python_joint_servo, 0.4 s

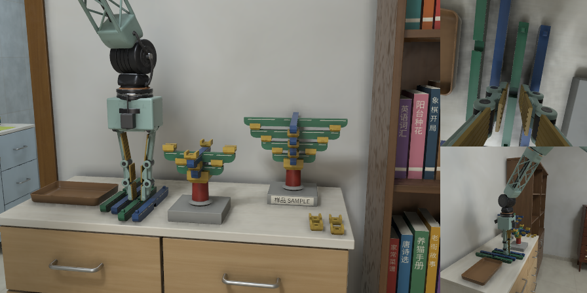R joints 18 44 99 0 37 -19, 795 -250 46, 0 0 -100, 1 -100 0, 22. Torso joints 221. Camera -260 -678 378, 96 19 -19, 20 -98 -1
arm.servo_j([0.317, 0.774, 1.720, 0.005, 0.651, -0.336])
arm.gripper.move(0.022)
torso.move(0.221)

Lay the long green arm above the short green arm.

arm.servo_j([0.317, 0.788, 1.724, 0.006, 0.632, -0.337])
